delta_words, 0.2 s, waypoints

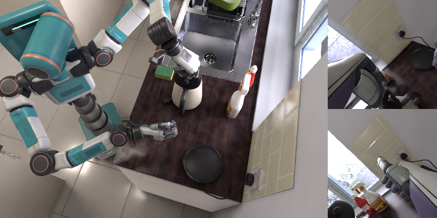R 6 920 389, 69 7 72, 73 -6 -68, 0, tips 65 95 79, 22 66 104, 5 68 109, -12 64 104, -30 58 91. L 65 807 505, 1 100 0, -90 0 43, 0, tips 21 -45 80, 18 -50 119, 6 -36 86, -9 -32 78, -20 -32 71. Camera 1164, -2 91 42, 100 3 0

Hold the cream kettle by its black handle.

R right 34 down 51 away 33 tipaway 7 ccw 15 tipright 4t500500500i500500500r500500500l500500501 L left 9 up 2 near 1 ccw 6t500499501i500500500m500500500r501501501l500500500
